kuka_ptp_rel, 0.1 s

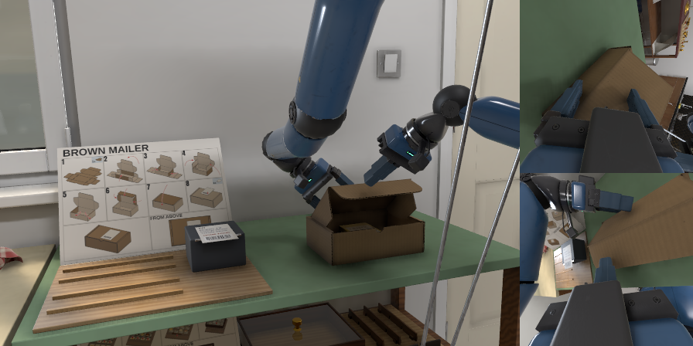R joints -42 -16 126 -8 -63 55, 399 40 195, 62 41 -67, -1 -85 -53, 0. L joints -4 33 47 45 -93 -40, 562 25 100, -23 -69 -69, -56 -48 67, 84. Torso joints 746. Base. Camera -428 517 376, 95 -27 -17, -28 -96 -4

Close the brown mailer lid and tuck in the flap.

R: PTP_REL {A1 0.40, A2 0.04, A3 -0.73, A4 0.29, A5 0.75, A6 -0.32}
L: PTP_REL {A1 -0.02, A2 -0.02, A3 0.06, A4 -0.01, A5 -0.01, A6 0.04}
